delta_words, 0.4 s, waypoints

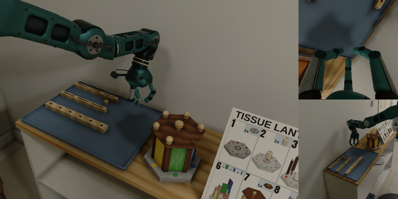R 9 561 806, 11 98 15, 53 -18 83, 29, tips 0 -23 152, 20 11 153, -19 11 153. Base. Camera 668, 4 57 82, 100 -8 0

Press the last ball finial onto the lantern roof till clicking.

R left 52 down 18 away 33 tipnear 2 ccw 45 close 1t500500500i500500500m500500500 B500500500
